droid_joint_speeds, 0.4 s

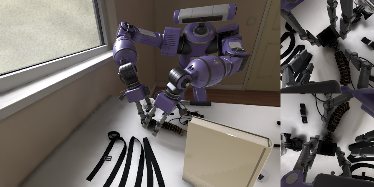R joints -34 130 46 88 134 -46 -80, 638 -322 40, 17 31 -93, 98 -7 16, 64. L joints 120 15 -71 48 94 -71 -62, 679 -268 36, -1 -37 -93, -89 43 -16, 117. Torso joints 273. Camera 1195 -230 458, -88 -18 -45, -16 98 -7

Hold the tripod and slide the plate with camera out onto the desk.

[0.00, 0.00, 0.00, 0.00, 0.00, 0.00, 0.00, 0.61, -0.01, 0.26, -0.04, 0.56, -0.09, -0.07, 0.34, 0.38, 0.000]
